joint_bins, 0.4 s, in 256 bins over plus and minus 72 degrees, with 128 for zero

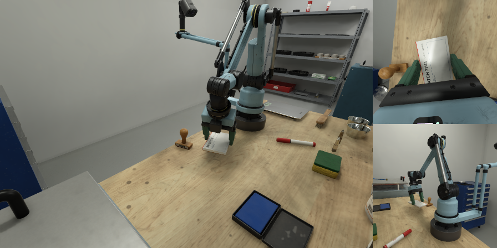R joints -12 23 134 -4 111 -11, 297 47 67, -34 -14 -93, -38 92 0, 75. Camera 776 361 400, -64 -63 -45, -70 71 1

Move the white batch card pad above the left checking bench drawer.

132 111 149 138 129 158 191
